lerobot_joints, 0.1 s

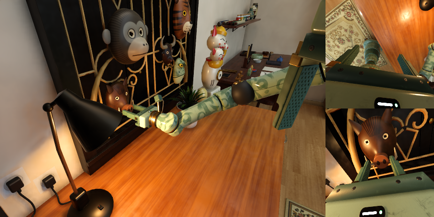R joints 54 41 -61 49 -24 -61 134, 679 -602 272, 71 -70 1, -70 -71 -6, 55. L joints 120 11 -91 71 157 -123 108, 497 2 533, 1 -3 -100, 6 -100 3, 110. Torso joints 436. Camera 672 82 646, -17 -86 -48, -98 21 -2
{"right_j1.pos": 53.7, "right_j2.pos": 41.0, "right_j3.pos": -61.0, "right_j4.pos": 49.1, "right_j5.pos": -24.3, "right_j6.pos": -60.9, "right_j7.pos": 134.3, "right_grip.pos": 50, "left_j1.pos": 120.1, "left_j2.pos": 11.2, "left_j3.pos": -91.4, "left_j4.pos": 70.8, "left_j5.pos": 156.6, "left_j6.pos": -122.8, "left_j7.pos": 107.8, "left_grip.pos": 100, "t1.pos": 436.2}

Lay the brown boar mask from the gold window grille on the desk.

{"right_j1.pos": 55.8, "right_j2.pos": 39.0, "right_j3.pos": -61.7, "right_j4.pos": 42.0, "right_j5.pos": -26.7, "right_j6.pos": -57.3, "right_j7.pos": 135.2, "right_grip.pos": 50, "left_j1.pos": 120.1, "left_j2.pos": 11.2, "left_j3.pos": -91.4, "left_j4.pos": 70.9, "left_j5.pos": 156.7, "left_j6.pos": -122.9, "left_j7.pos": 107.9, "left_grip.pos": 100, "t1.pos": 436.2}
